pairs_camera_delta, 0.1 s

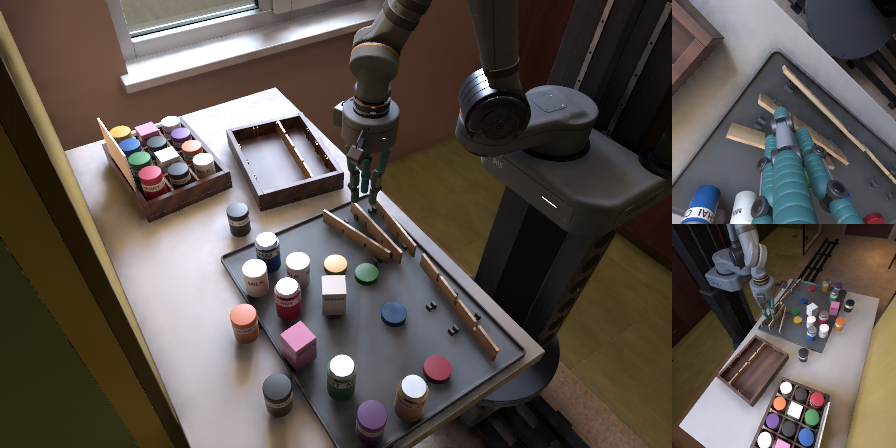R 57 -61 1032, -2 70 71, 91 -28 30, 25. Camera 779, 2 -70 -72

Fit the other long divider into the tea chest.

position x=+23 y=+22 z=-21 rotation rx=-0.1 ry=+0.2 rz=-0.3
